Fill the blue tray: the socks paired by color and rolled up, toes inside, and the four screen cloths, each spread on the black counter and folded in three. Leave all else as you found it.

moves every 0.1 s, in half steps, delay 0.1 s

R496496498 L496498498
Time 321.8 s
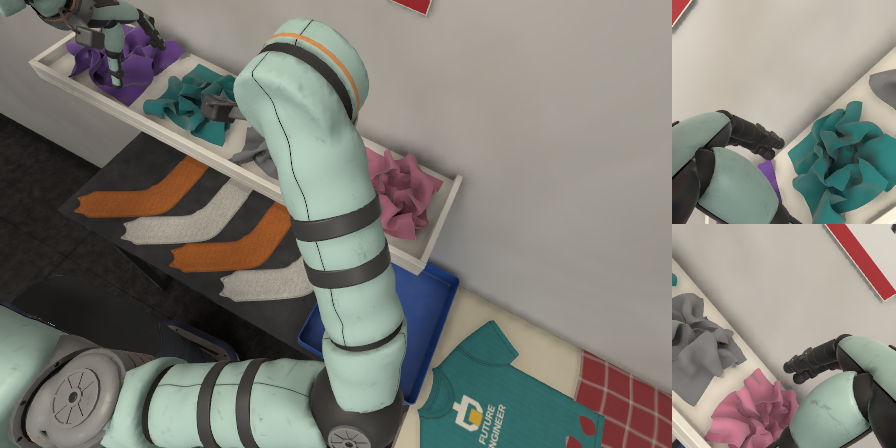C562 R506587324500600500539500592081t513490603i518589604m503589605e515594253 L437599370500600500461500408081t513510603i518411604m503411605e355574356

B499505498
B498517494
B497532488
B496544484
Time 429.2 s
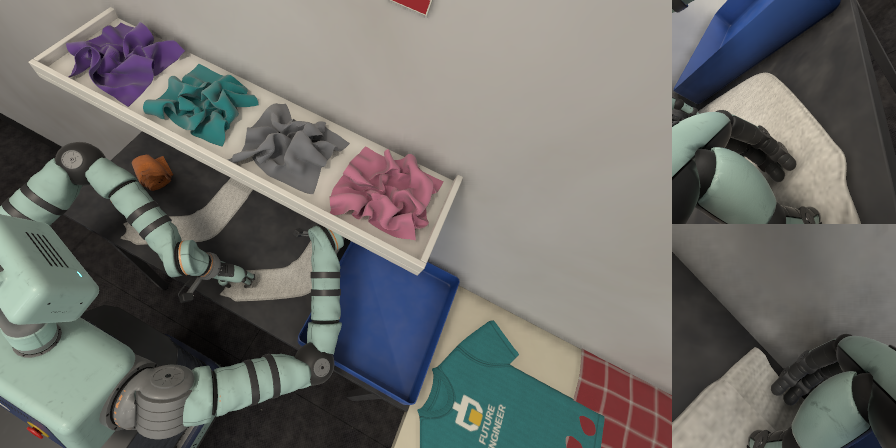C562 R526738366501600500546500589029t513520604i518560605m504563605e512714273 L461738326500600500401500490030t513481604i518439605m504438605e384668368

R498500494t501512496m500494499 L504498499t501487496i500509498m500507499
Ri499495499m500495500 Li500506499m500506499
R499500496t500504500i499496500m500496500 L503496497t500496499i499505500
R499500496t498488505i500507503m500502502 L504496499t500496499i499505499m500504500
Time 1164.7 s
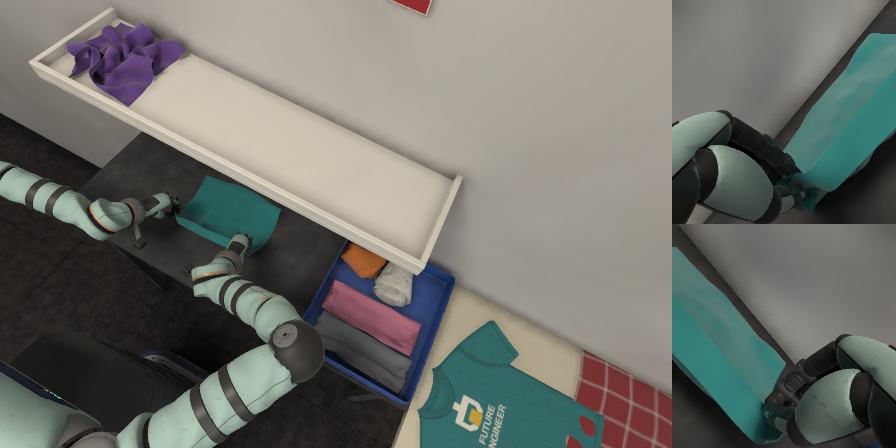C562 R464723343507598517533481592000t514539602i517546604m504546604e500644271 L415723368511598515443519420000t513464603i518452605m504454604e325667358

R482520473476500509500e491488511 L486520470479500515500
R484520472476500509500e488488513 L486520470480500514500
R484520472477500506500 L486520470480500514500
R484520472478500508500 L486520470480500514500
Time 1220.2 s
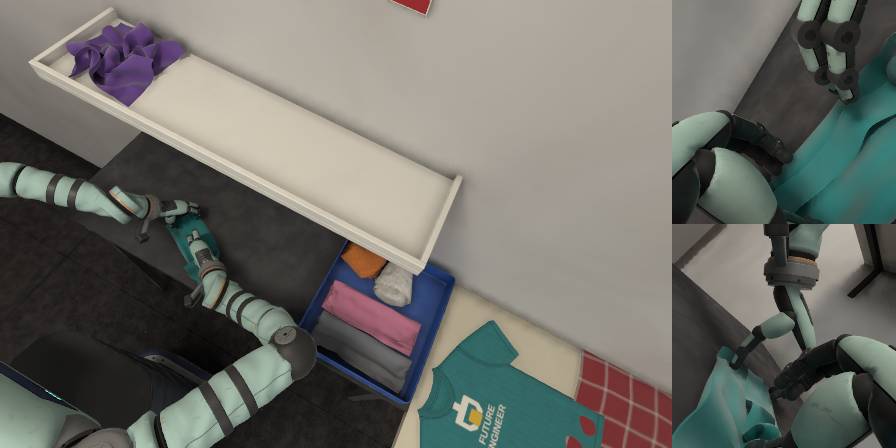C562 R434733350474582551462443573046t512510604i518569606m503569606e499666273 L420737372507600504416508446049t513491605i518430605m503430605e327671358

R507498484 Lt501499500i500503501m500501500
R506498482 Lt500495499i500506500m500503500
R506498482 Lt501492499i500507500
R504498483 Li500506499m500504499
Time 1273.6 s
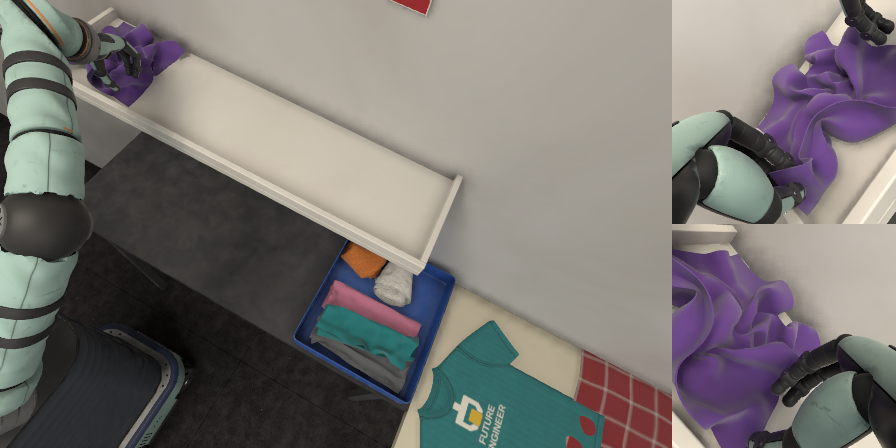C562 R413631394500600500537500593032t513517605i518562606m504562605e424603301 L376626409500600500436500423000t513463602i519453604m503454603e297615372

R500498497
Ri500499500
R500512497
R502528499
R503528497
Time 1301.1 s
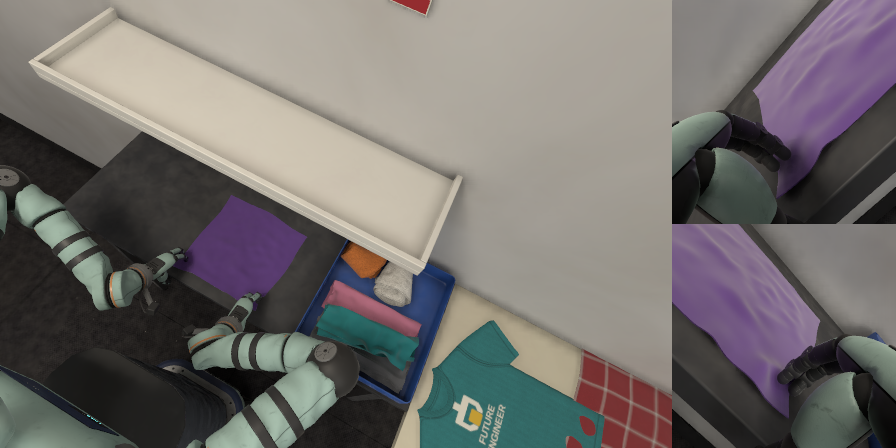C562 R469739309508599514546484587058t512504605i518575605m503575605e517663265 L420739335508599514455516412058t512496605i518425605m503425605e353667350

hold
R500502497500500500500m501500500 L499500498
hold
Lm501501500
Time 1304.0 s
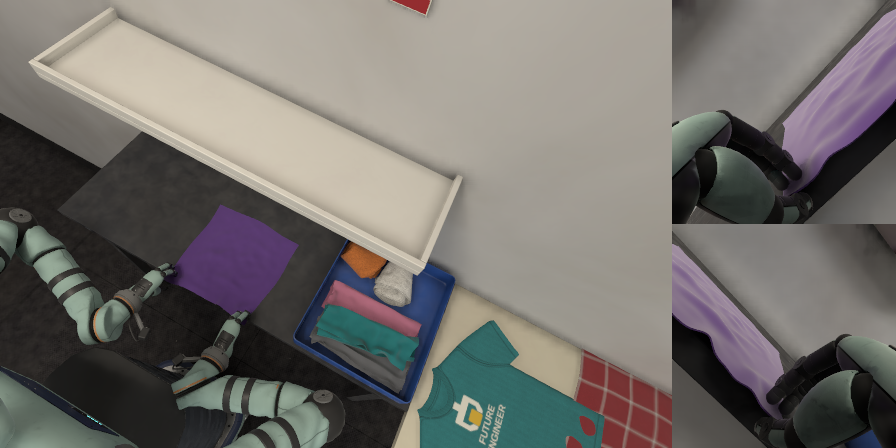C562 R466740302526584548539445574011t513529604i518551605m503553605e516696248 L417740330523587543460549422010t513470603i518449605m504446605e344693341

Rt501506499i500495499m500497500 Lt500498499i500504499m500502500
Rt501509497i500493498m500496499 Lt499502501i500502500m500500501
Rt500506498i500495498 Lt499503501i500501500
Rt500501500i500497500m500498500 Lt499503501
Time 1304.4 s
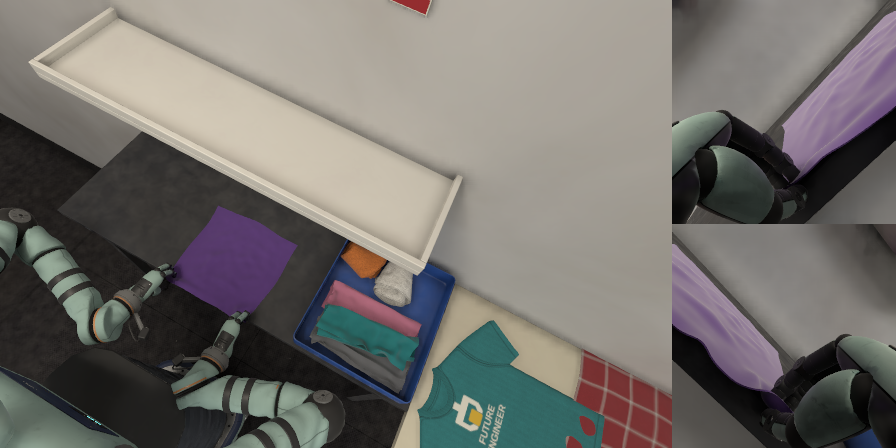C562 R466740302526584548539445574002t514536602i518549604m503551605e516696248 L417740330523587543460549422003t514466602i517452604m504450604e344693341

Rt500498501i500499500 Lt500503501i501500500
Rt499496501m500499500 Lm500499501
Rm500499500 Lt500502501i500499501
Rt499497501i500500501 Lt500502501
Rt500497501
Rt500494502i500503501m500501501
Rt500496501i500502500m500500501 Li500501500m500501500
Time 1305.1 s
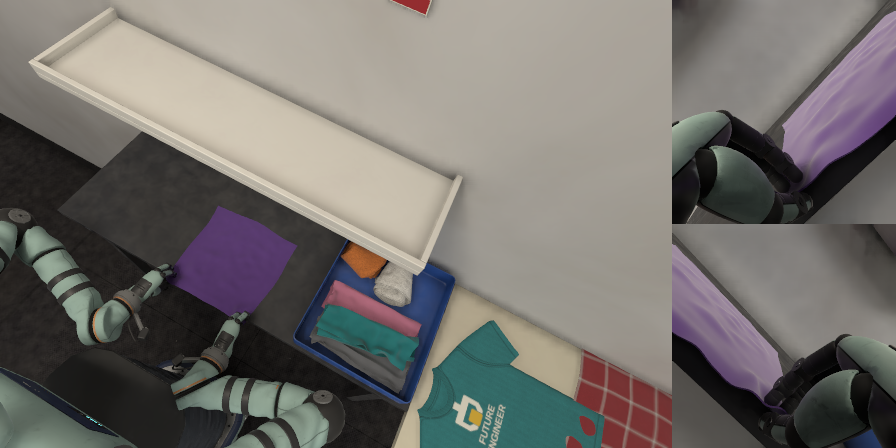C562 R466740302526584548539445574007t513531604i518549605m503551605e516696248 L417740330523587543460549422010t513472604i517450605m504449605e344693341

R503500503491500505500i500502500 L501500502491500505500m500501500e497494503
R504496505478500511500t500501500i500499500m500499500e512484495 L504498505482500510500i501500500e490488503
R504496507472500513500t500504499 L504496507476500512500i500499500
R504496507472500516500t501508498i500495499m500498499 L504496507473500515500t500499500i501500500
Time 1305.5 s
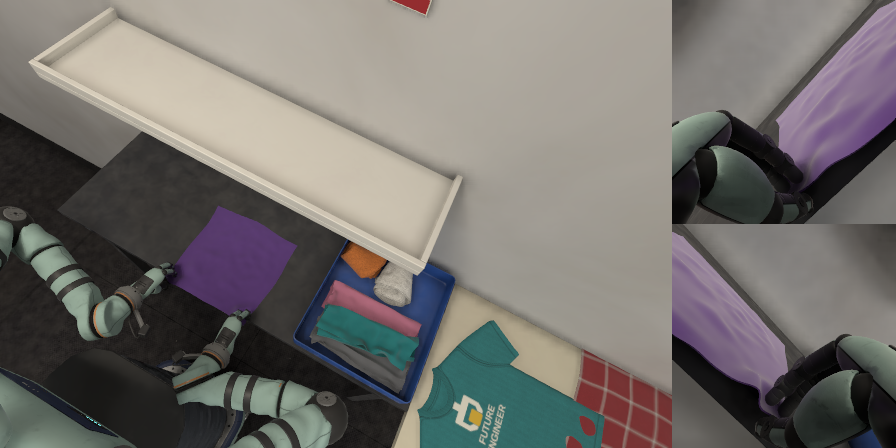C562 R466740303521589539542455579010t513529604i518550605m503551605e517694247 L417739330518592535458540419009t513472604i518451605m504450605e343692341

R504496507472500516500t501513496i499492497m500496499 L502496506473500515500t500497499i500501499
R502496506472500516500t501513495i499491496m500496498 L504496505476500512500t500493498i500504499m500501500
R503496503470500514500t501511496i499492497m500496499 L504496505476500512500t501488496i499508498m500502499
R503496503470500514500e513456515 L502496506476500512500t501486495i499509497m500503499
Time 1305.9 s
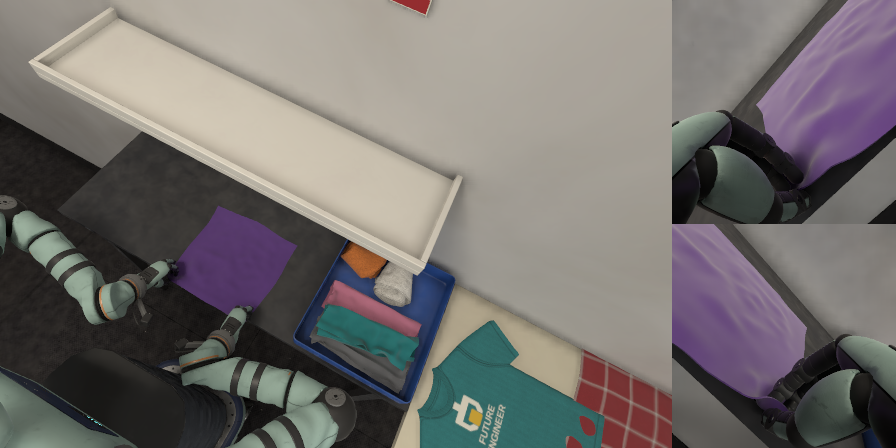C562 R467739304511597520545478586000t513536602i517547604m503548604e520688249 L418739331509598518455520413004t513468604i518452604m504451604e343686344

R503496503475500513500i500492497 L501496504478500511500i499508497m500503499
R503498503481500511500t502510496i500491497 L501496502481500508500t501489496
R501498502488500507500m500498499 L503496500490500506500i500508497
L500496500m500501500
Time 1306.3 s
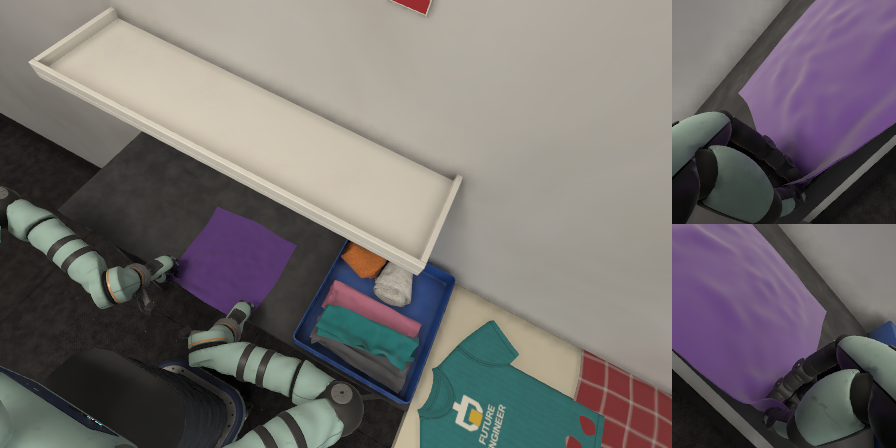C562 R467738304502600503547497588000t512537602i518546604m503546604e522679251 L418738332501600503454503411000t513465603i517454604m504454603e343679346

hold
Rt502510496 Lt501490496i499509497m500501500
hold
Lt501489496m500501500
Rm501498499 Lm500502500
Li499510496
Lm500502499
Lt502488495
hold
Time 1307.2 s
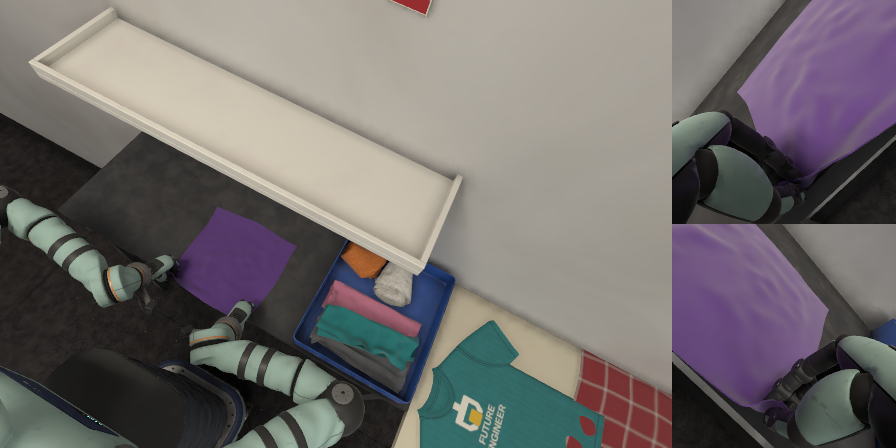C562 R467738304501600502547497588000t512537602i518546605m504546604e522679251 L418738332501600502454503411000t512464603i517454605m504455604e343679346

L500500497
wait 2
R498488501496500501500 L498486501496500501500e500482506
R500474503494500502500 L501474504494500502500e502470509
R501468504493500504500i499492497 L504468505493500504500
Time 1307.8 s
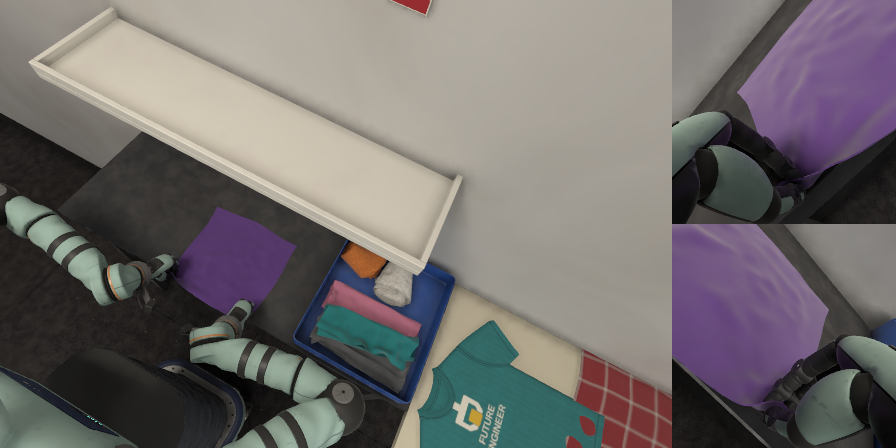C562 R467736305500600500547500588000t512537602i518546604m504546604e522677252 L418736332500600500454500411000t512464603i517454605m504455603e343676347

R501468504493500504500 L503470503493500504500
R501478502 L500480500
R500492500
Rt502510496 L499496498
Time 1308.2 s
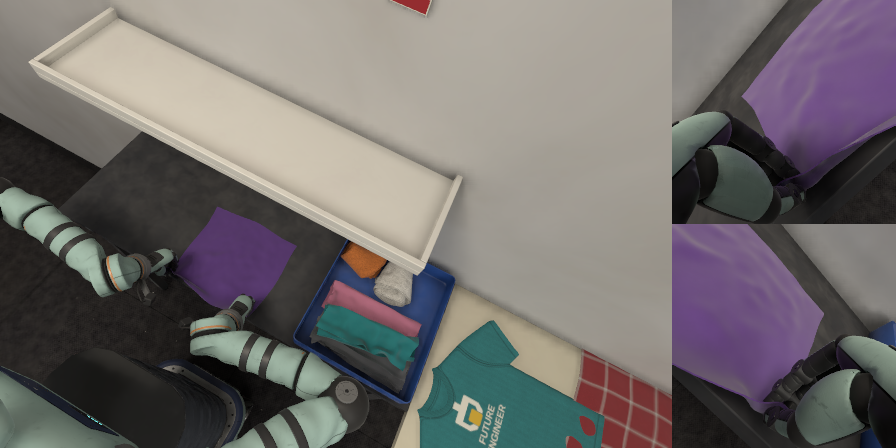C562 R468732305499600497547503588000t512537602i518545604m504546604e523673252 L418732333499600497454497411000t512464603i517454605m504455603e344673348

hold
R500496500498500501500 L501496502498500501500
R507486512490500506500 L505488512490500506500
R516476526482500510500 L509476524481500511500
R520472530476500512500 L512470529476500512500
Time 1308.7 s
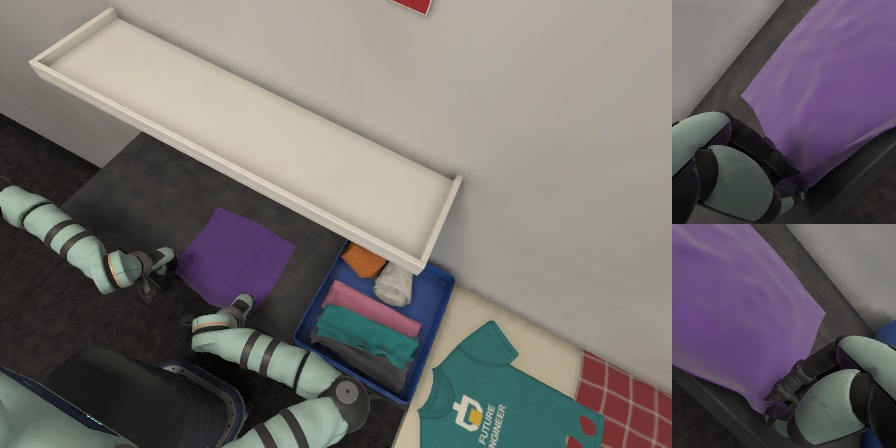C562 R469730307496600491546510588000t512537602i518545605m504546604e524670253 L419730334495600491454490412000t512464603i517454605m504455603e344669349

R521472532476500512500 L512472529476502512500
R517476530481500511500 L510478528481500511500
R515484527482500510500 L511484525484500509500
R513488525484500509500 L512490524485500507500
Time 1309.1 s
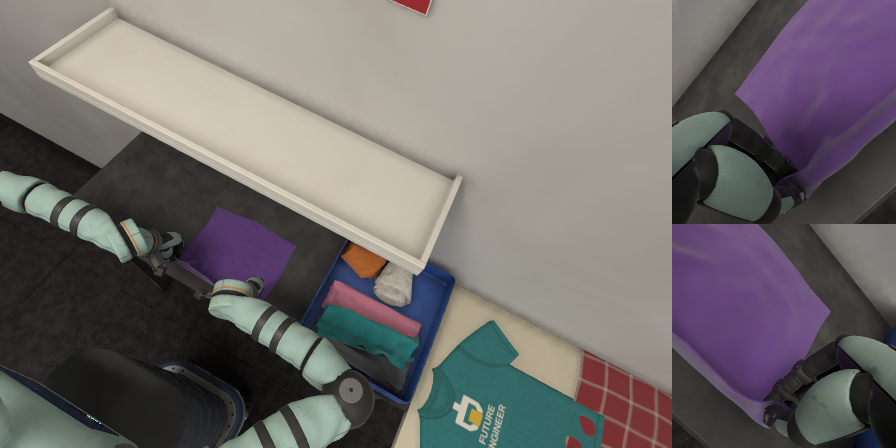C562 R473725314487596475545528585000t512538602i518546605m504546604e523664256 L422726341486596475456472415000t512464603i517454605m504455603e345663350

R515490527486500509500m500497499 L512492524485500507500
R515492527486500509500 L513490525485500507500
R513492528485500507500 L513490525485500507500
R513500528487500506500 L512500524487500506500
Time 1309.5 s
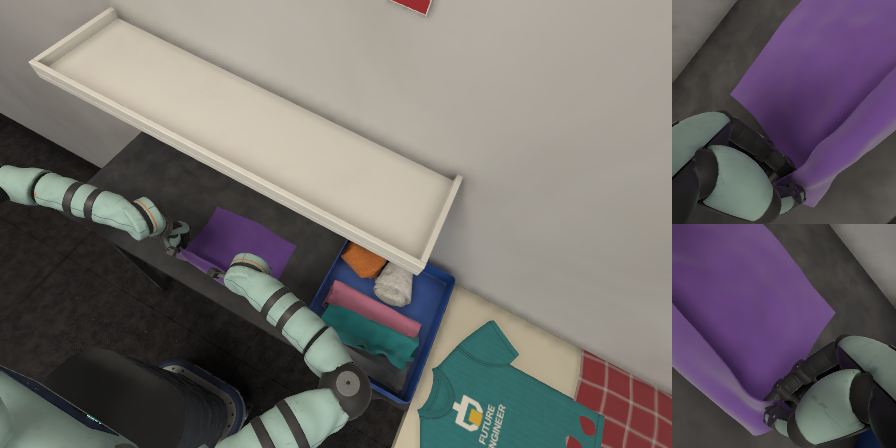C562 R476724319481592465543540581000t512538602i518546605m504546604e522663258 L424724345481592465457461419000t512464603i517454605m504455603e348662350

R515508527488500505500 L512508524488500505500
R515512527491500505500 L512512527490500506500
R515514527491500505500 L513514525490500506500
R515514527491500505500 L513514525491500505500
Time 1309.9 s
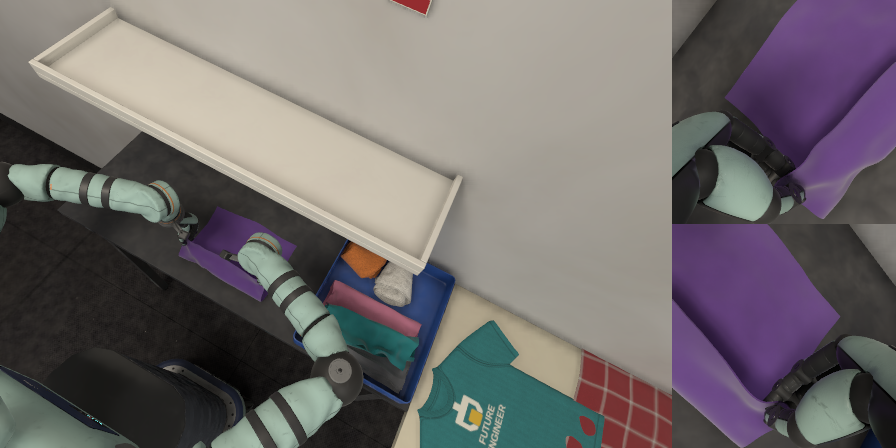C562 R479726326477586455540551576000t512538602i518546605m504546604e518665264 L427726352476586455460449424000t512464603i517454605m504455604e355664350

R515512527491500505500 L513514525491500505500
R512514521494500502500 L511514519494500502500
R509518514497500500500 L506516513498500501500
R506518510498500501500 L505518512498500501500
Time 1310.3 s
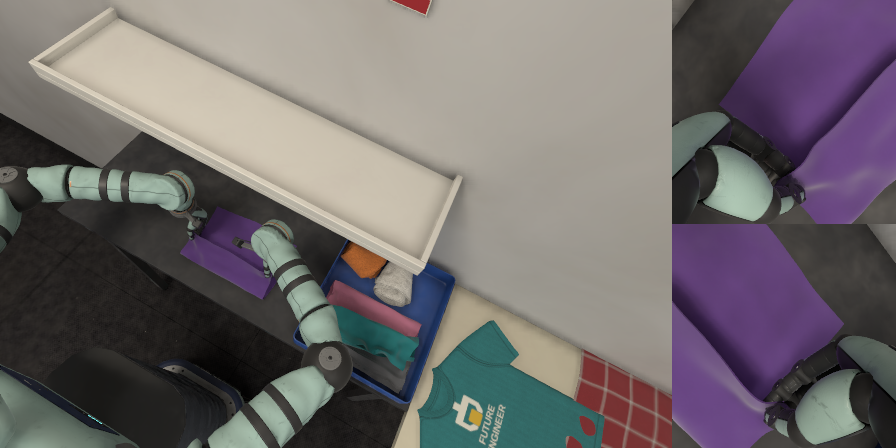C562 R483730332474582450538557573000t512538602i518546605m504546604e514668268 L430730357474582450462443427000t512464603i517454605m504455604e360667349

R505516512498500501500 L506518510
R506516513498502501500 L506516510498500501500
R506516513 L506514510
R505508506500500500500 L502508506
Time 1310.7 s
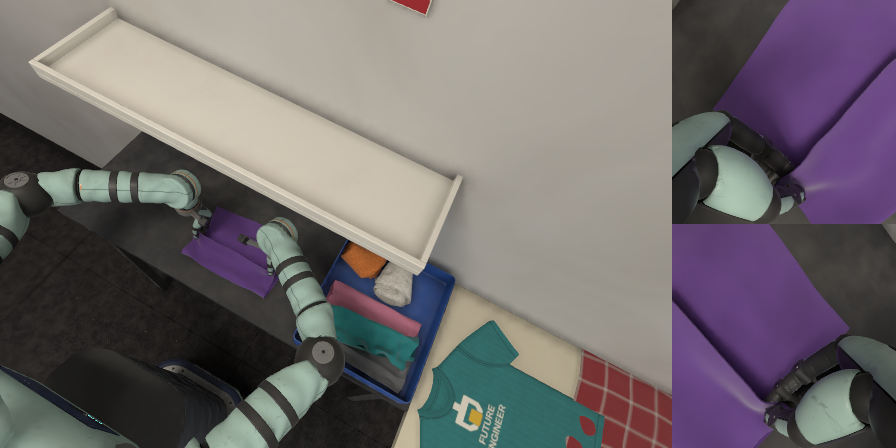C562 R484734334473581448538558572000t512538602i518546605m504546604e512670270 L431734359473581448462442428000t512464603i517454605m504455604e362670348

hold
hold
hold
R499498498 L499498498
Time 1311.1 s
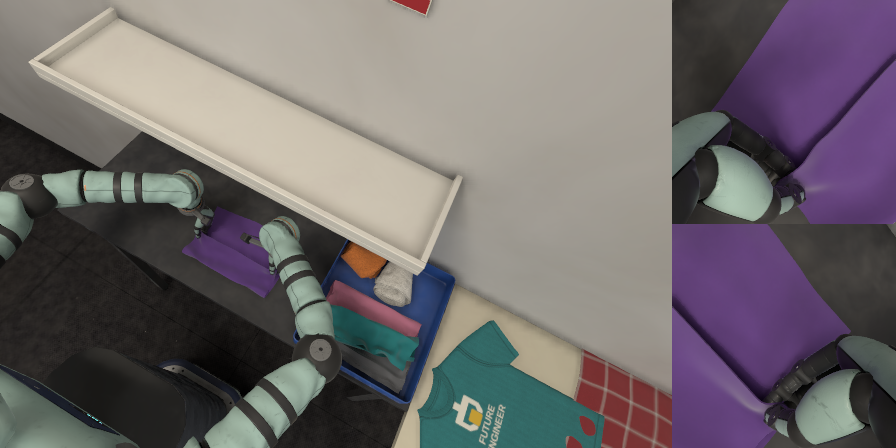C562 R484735335473581448538559572000t512538602i518546605m504546604e511671271 L432735360473581448462442428000t512464603i517454605m504455603e363671348

hold
hold
hold
hold
R500498500502500499500 L501496502
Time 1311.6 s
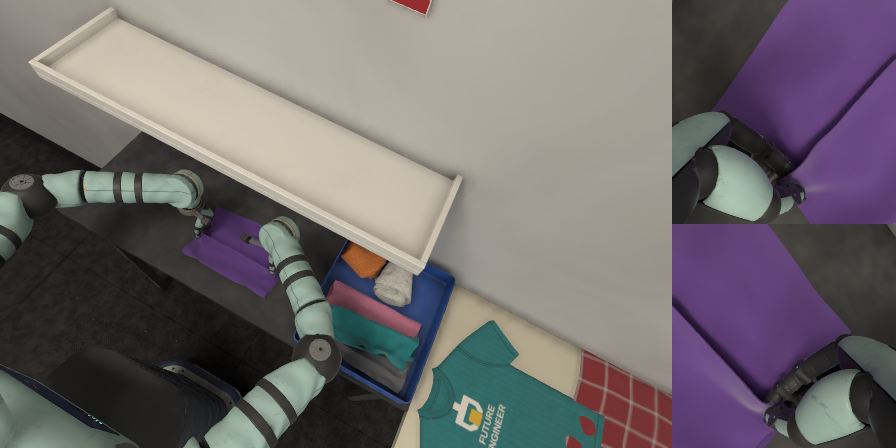C562 R484735335473581448538559572000t512538602i518546605m504546604e511671271 L432735360473581448462442428000t512464603i517454605m504455603e363671348

R503498503503500497500 L504498505502500499500
R503498503503500497500 L504498505503500497500
R501498504504500499500 L502498506506500498500
hold
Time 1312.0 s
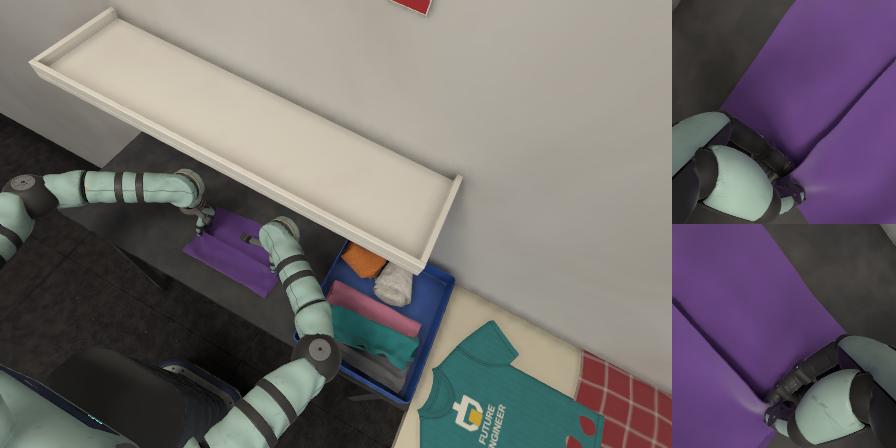C562 R485736337474583450539556573000t512538602i518546605m504546604e510671271 L433736362474583450461444427000t512464603i517454605m504455603e364671348

L499498498
hold
hold
R502494499506500495500 L500494500506500495500
R502492499514500491500t502505498i499495498m500499500 L500492500512500493500t502493497i500507497m500501500
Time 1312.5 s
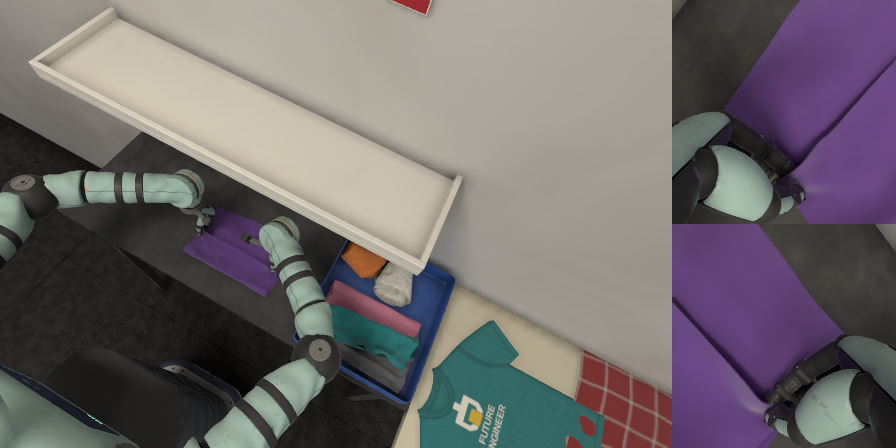C562 R485736337474583451539556573000t512538602i518546605m504546604e511672271 L433736362474583451461444427000t512464603i517454605m504455603e364671348

R499492498516500491500t501494501i500503500m499505501 L500490500516500491500t501504500i501498499m500494501
R499492498516500491500t501491502i500504500 L498490501516498491500t501507501i501497500m500495501
R500490500518500490500t501484502i500510500m499511501 L500492500518500490500t501514502i501490501m500489502
R500490500521500490500t500491502i500505501m500503501 L501492502519500489500t500509502i500494501m500496501
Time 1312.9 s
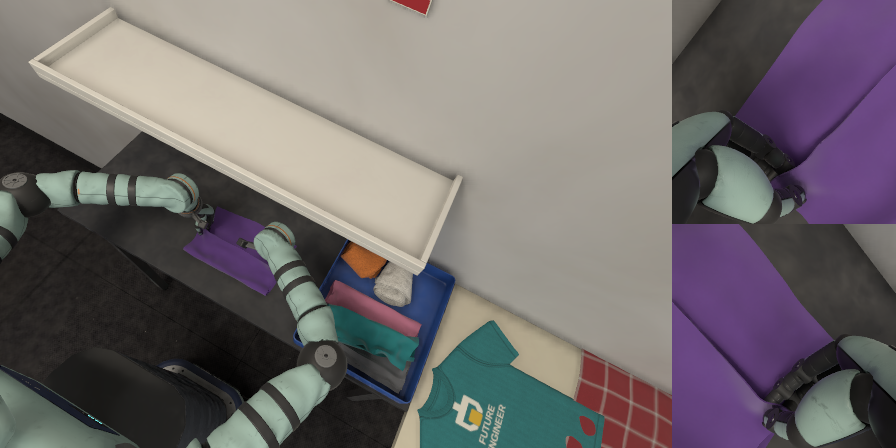C562 R486735337479589460542545579001t512534603i518548605m503549604e513671268 L433735363479589460459455421002t513466603i518453604m504452604e360670349

R500492503521500490500t500491501i500508501m500507501 L503492503519500489500t500510501i500492501m500493501
R500492500518500490500t500497500i500503500m500502500 L501490502521500490500t500502500i500499500m500499500
R498486494518500490500t500493500i500507500m500507500 L497486497519500492500t500506500i500494500m500493500
R495480491516500491500t500499500i500501500m500501500 L495480491516500491500t500501500i500499500m500499500
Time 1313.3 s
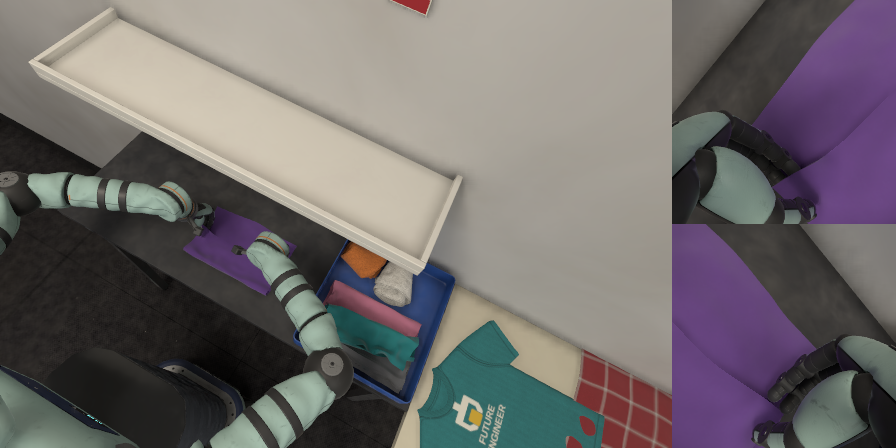C562 R486734339487596474545529584020t513523605i518556605m503556605e516671265 L434734364486596474456471415020t513477605i518444606m503445606e356670349

R495478488516500491500t500494500i500505500m500505500 L495478488516500491500t500506500i500494500m500494500
R491480484516500491500t500496500 L494480484516500491500
R484486472513500494500 L488488473512500493500
R478494461510500494500i500502500 L481496461510500494500
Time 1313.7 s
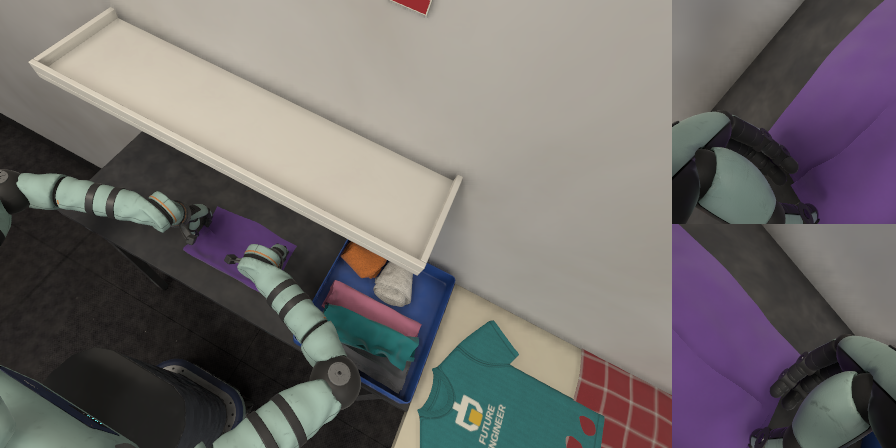C562 R485730336494599488546513588031t513518605i518561605m503561605e520670259 L433730362494599488454487412030t513482604i518439606m503439605e350669349

R477500454510500494500 L477498457510500494500
R476502452510500494500 L477500454510500494500
R476500452509500495500 L480500454509500495500
R475500455509500495500 L481500459509500495500e492504499
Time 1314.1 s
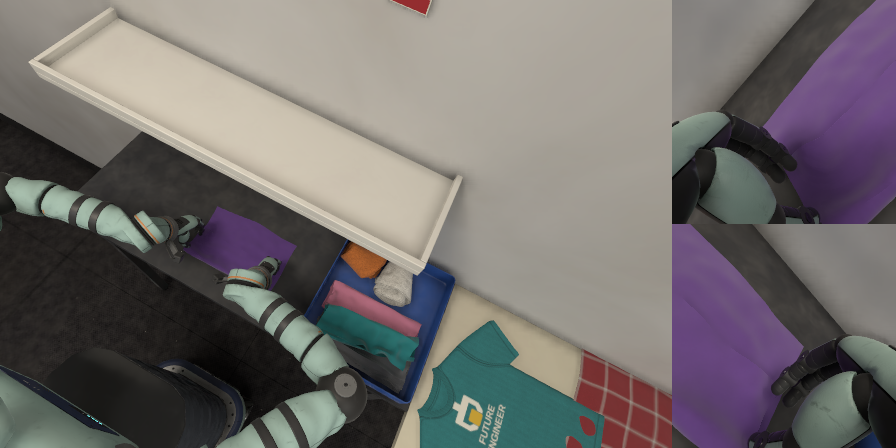C562 R481730328498600496547505588033t512517605i518562605m503562605e522671256 L429730354498600496454495412032t513483604i518438606m503438606e346670349

R485500473 L487500475506500498500
L495498491
hold
hold
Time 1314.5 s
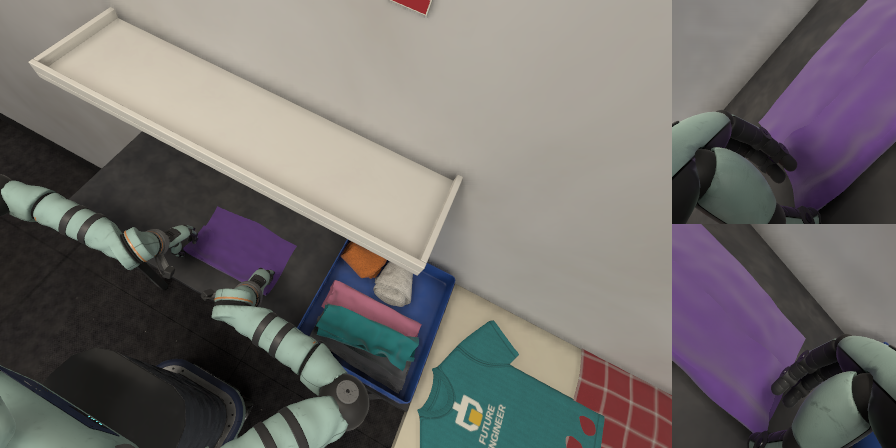C562 R478730322500600500547500588033t512517605i518562605m503562605e523673254 L427730349500600500454500411032t513483604i518438606m503438606e345671349

R499508496502500499500 L499508496502500499500
R499518496504498499500 L499518496504500499500
R500520497506498498500 L497522497504500499500
R500522497505500496500e496512501 L499522498506500498500
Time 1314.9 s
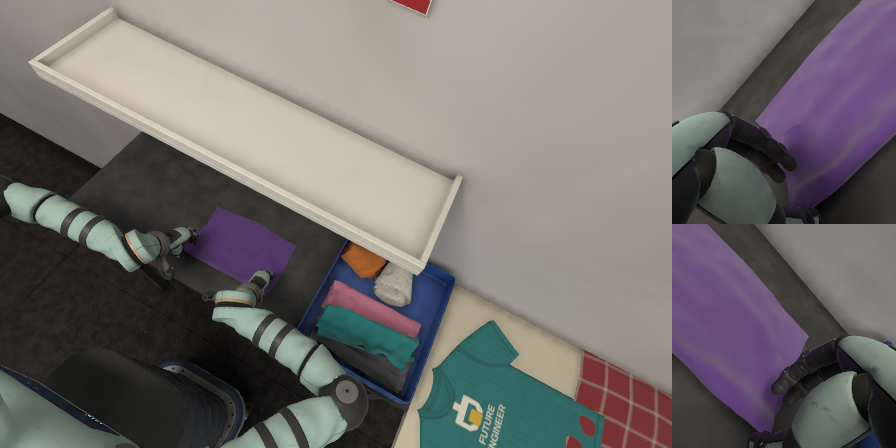C562 R478733322501600502546498589033t512517605i518562605m503562605e523675253 L427733349501600502454502411032t513483604i518438606m503438606e345674348

R497522497505500496500 L499522498506500498500
R499518498504500499500 L499520498505500496500
R499510498
R499502498502500499500
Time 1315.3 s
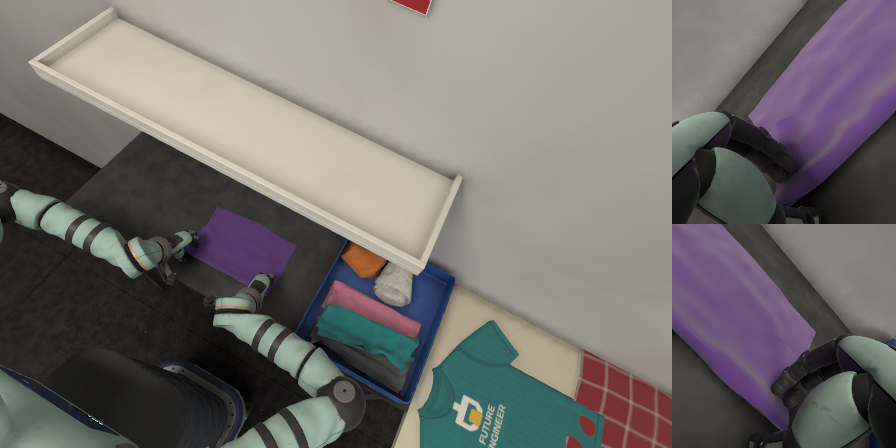C562 R478738322503600505546495588033t512517605i518562605m503562605e522677252 L427738349503600505454506412032t513483604i518438606m503438605e345677347

L499502498
Rt501500500
Rt501502500i500498500m500498500 Lt500499500i500501500m500501500
R500502500t501504500m500499500 L500502500t500495499i500504499m500502499
R501502502t501509498i500495499m500497499 L501502502t501491499i500507499m500503499
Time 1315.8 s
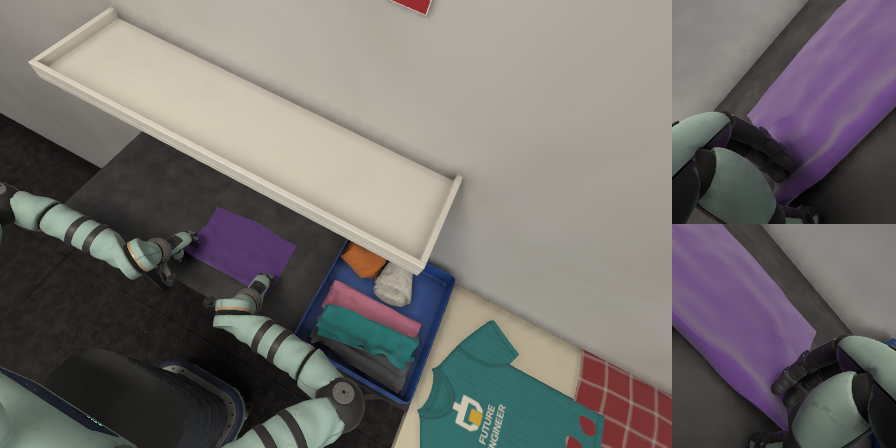C562 R478738322503600505546494588032t512517604i518562605m503561605e522678253 L427738349503600505454506412032t513482604i518438606m503438605e345677347

R503502503502500499500t501515497i500492498m500496499 L503500503503500500500t501486497i500509498m500505499
R504502505t501514497 L502500506t501488498
R501500504t501512497i500494499m500496499 L502500506t501489497i499507498m500505499
R501498502t501509498i500494499m500496500 Lt501491498i499506499m500504500
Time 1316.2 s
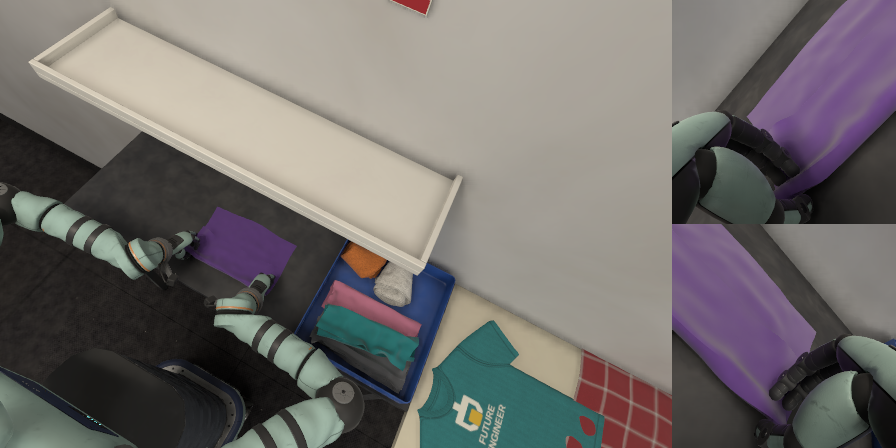C562 R478738323503600505546494588015t513528602i518555604m503557604e522678253 L427738349503600506454507412015t513472602i518446604m503443604e345678347

R500496500 L500496500m500503500
R501496502503500500500t500505499i500495499m500497500 L501496502502500499500t500494499i500505499m500503500
Rt500505499i500496499m500496499 Lt500495499i500505499m500503500
R501498502i499496500 L501498502t500494499i500505499m500503500
